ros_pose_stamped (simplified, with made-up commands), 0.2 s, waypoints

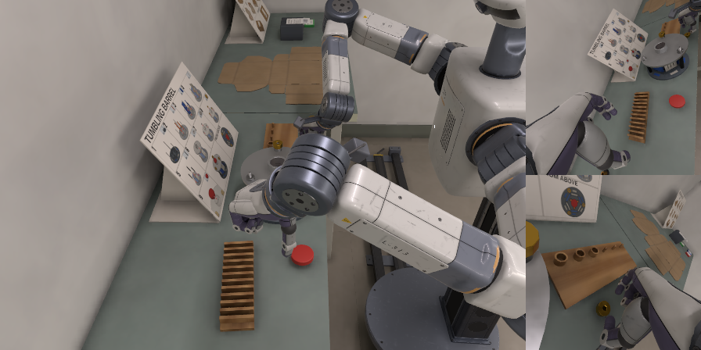R 446 -156 39, 0 -1 -100, 51 -86 0, 24, tips 16 20 107, 17 74 108, 7 44 74, -10 40 66, -22 39 59. L 511 418 285, -1 0 -100, -70 71 0, 63, tips 15 -8 124, 23 -86 126, 6 -85 126, -10 -41 66, -22 -39 59. Base. Camera 455 856 771, 11 -77 -63, -99 -10 -5
right_pose: {position: {x: 0.4461, y: -0.1564, z: 0.0392}, orientation: {x: 0.965, y: 0.262, z: -0.001, w: 0.003}}
right_gripper: {position: 0.0239}
right_thumb: {thumb_x: 0.0160, thumb_y: 0.0199, thumb_z: 0.1066}
right_index: {index_x: 0.0165, index_y: 0.0739, index_z: 0.1079}
right_middle: {middle_x: 0.0065, middle_y: 0.0436, middle_z: 0.0741}
right_ring: {ring_x: -0.0095, ring_y: 0.0401, ring_z: 0.0658}
right_little: {little_x: -0.0216, little_y: 0.0395, little_z: 0.0594}
left_pose: {position: {x: 0.5109, y: 0.4180, z: 0.2849}, orientation: {x: 0.381, y: -0.925, z: -0.002, w: 0.002}}
left_gripper: {position: 0.0631}
left_thumb: {thumb_x: 0.0151, thumb_y: -0.0077, thumb_z: 0.1245}
left_index: {index_x: 0.0233, index_y: -0.0861, index_z: 0.1255}
left_middle: {middle_x: 0.0062, middle_y: -0.0855, middle_z: 0.1259}
left_ring: {ring_x: -0.0099, ring_y: -0.0407, ring_z: 0.0656}
left_little: {little_x: -0.0216, little_y: -0.0390, little_z: 0.0591}
base: {forward: 0.0000, left: 0.0000, turn_left: 0.000}

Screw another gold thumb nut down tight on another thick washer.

right_pose: {position: {x: 0.4469, y: -0.1570, z: 0.0241}, orientation: {x: 0.966, y: 0.258, z: 0.002, w: 0.000}}
right_gripper: {position: 0.0240}
right_thumb: {thumb_x: 0.0160, thumb_y: 0.0198, thumb_z: 0.1066}
right_index: {index_x: 0.0165, index_y: 0.0740, index_z: 0.1080}
right_middle: {middle_x: 0.0066, middle_y: 0.0436, middle_z: 0.0742}
right_ring: {ring_x: -0.0096, ring_y: 0.0405, ring_z: 0.0650}
right_little: {little_x: -0.0215, little_y: 0.0395, little_z: 0.0595}
left_pose: {position: {x: 0.5108, y: 0.4179, z: 0.2850}, orientation: {x: 0.381, y: -0.925, z: -0.002, w: 0.002}}
left_gripper: {position: 0.0632}
left_thumb: {thumb_x: 0.0152, thumb_y: -0.0071, thumb_z: 0.1244}
left_index: {index_x: 0.0233, index_y: -0.0864, index_z: 0.1256}
left_middle: {middle_x: 0.0062, middle_y: -0.0856, middle_z: 0.1259}
left_ring: {ring_x: -0.0100, ring_y: -0.0408, ring_z: 0.0655}
left_little: {little_x: -0.0214, little_y: -0.0390, little_z: 0.0591}
base: {forward: 0.0001, left: 0.0000, turn_left: 0.000}
